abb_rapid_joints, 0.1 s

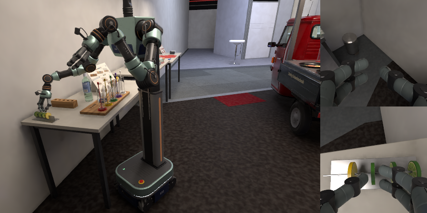R joints 15 33 62 50 -63 45, 557 -465 878, 38 18 -91, 41 -91 0, 15, tips 0 -16 145, 12 16 147, -12 15 146. L joints 31 23 126 33 -102 98, 583 259 1298, 75 -18 -64, -23 -97 0, 16, tips 0 17 145, 12 -16 147, -12 -16 147. Torso joints 867. Base. Camera 927 1094 1430, -67 -64 -38, -68 73 -2
T_ROB_R: MoveAbsJ [15.5,32.7,61.7,49.5,-62.7,45.2], vmax, fine, tool0;
T_ROB_R: g_MoveTo 14.8;
T_ROB_R: Set_thumb [0.0,-16.4,145.5];
T_ROB_R: Set_index [11.5,15.5,146.7];
T_ROB_R: Set_middle [-11.5,15.5,146.5];
T_ROB_L: MoveAbsJ [31.2,23.4,126.1,33.0,-102.3,97.8], vmax, fine, tool0;
T_ROB_L: g_MoveTo 15.7;
T_ROB_L: Set_thumb [0.0,16.8,145.4];
T_ROB_L: Set_index [11.5,-16.0,146.5];
T_ROB_L: Set_middle [-11.5,-16.0,146.6];
Set_torso [867.2];
Set_base [0.0,0.0,0.0];

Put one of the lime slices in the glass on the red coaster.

T_ROB_R: MoveAbsJ [16.7,31.3,57.3,49.3,-60.4,42.6], vmax, fine, tool0;
T_ROB_R: g_MoveTo 15.2;
T_ROB_R: Set_thumb [0.0,-16.5,145.9];
T_ROB_R: Set_index [11.5,15.5,146.9];
T_ROB_R: Set_middle [-11.5,15.2,146.7];
T_ROB_L: Set_thumb [0.0,16.3,145.4];
T_ROB_L: Set_index [11.5,-15.5,146.5];
T_ROB_L: Set_middle [-11.5,-15.3,146.6];
Set_base [0.1,-0.1,0.0];
